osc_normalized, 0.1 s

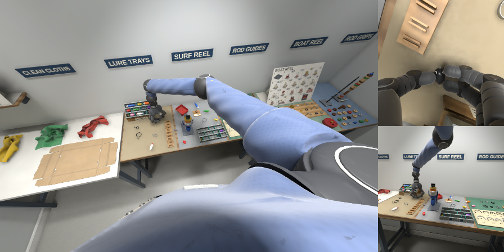R 856 67 15, -1 0 -100, -36 93 0, 13, tips 0 -21 159, 15 14 161, -15 15 161. Head -15 56. Camera 128 -21 936, 53 -14 -83, -26 -97 0

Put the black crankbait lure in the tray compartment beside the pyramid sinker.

[0.002, -0.003, 0.006, 0.000, 0.000, 0.000, 1.00, 0.000, 0.008, -0.002, 0.000, -0.007, -0.003, 0.000, -0.008, -0.003, 0.000, 0.000]
